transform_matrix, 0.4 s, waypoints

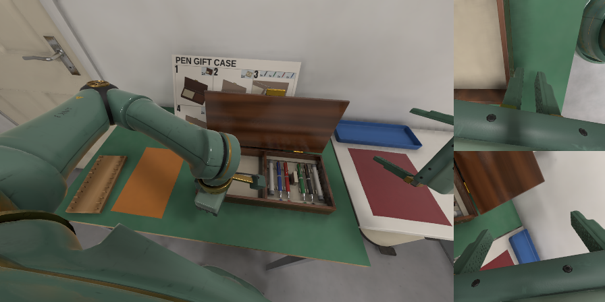R 545 -228 228, 74 59 -32, 45 -7 89, 110. L 303 115 80, 1 1 -100, -100 -5 -1, 17. Base. Head 23 52. Camera 159 29 508, 57 24 -79, 39 -92 0
right matrix: -0.505 0.447 0.739 0.545 0.802 -0.073 0.592 -0.228 0.318 0.892 -0.322 0.228; gripper: 0.110
left matrix: 0.048 -0.999 0.007 0.303 -0.999 -0.048 0.006 0.115 -0.006 -0.007 -1.000 0.080; gripper: 0.017
base: 0.000 0.000 0.000
head: 0.400 0.908

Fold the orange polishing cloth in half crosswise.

right matrix: 0.307 0.682 0.664 0.528 0.684 -0.643 0.344 -0.272 0.661 0.348 -0.664 0.161
